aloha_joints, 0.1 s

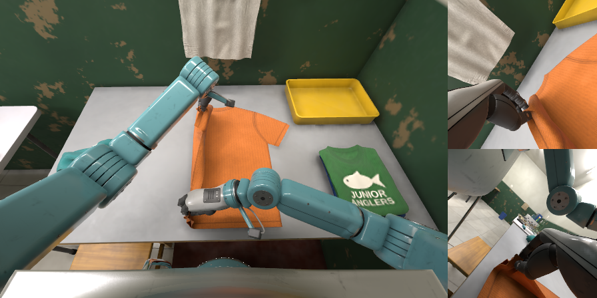R joints 30 25 -67 110 59 -40 -31, 285 86 59, 0 40 -92, 2 92 40, 0, tips 15 44 122, 17 58 126, 4 53 124. L joints 54 1 -43 71 2 -81 29, 617 70 124, 3 21 -98, -99 11 0, 0, tips 19 -43 122, 22 -57 126, 4 -54 125. Torso joints 329. Base. Head 0 56. Camera 131 0 593, 56 0 -83, 0 -100 0
[0.937, 0.018, -0.750, 1.247, 0.043, -1.417, 0.508, 0.00, 0.019, -0.043, 0.122, 0.022, -0.057, 0.126, 0.004, -0.054, 0.125, 0.529, 0.435, -1.177, 1.924, 1.026, -0.698, -0.534, 0.00, 0.015, 0.044, 0.122, 0.017, 0.058, 0.126, 0.004, 0.053, 0.124, 0.329, 0.000, 0.000, 0.000, -0.001, 0.978]

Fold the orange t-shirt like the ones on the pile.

[0.949, -0.021, -0.784, 1.187, 0.043, -1.371, 0.473, 0.00, 0.018, -0.063, 0.113, 0.020, -0.039, 0.117, 0.005, -0.048, 0.121, 0.521, 0.475, -1.181, 1.918, 1.115, -0.631, -0.622, 0.00, 0.018, 0.064, 0.113, 0.019, 0.038, 0.117, 0.005, 0.048, 0.122, 0.329, 0.000, 0.000, 0.000, -0.001, 0.978]
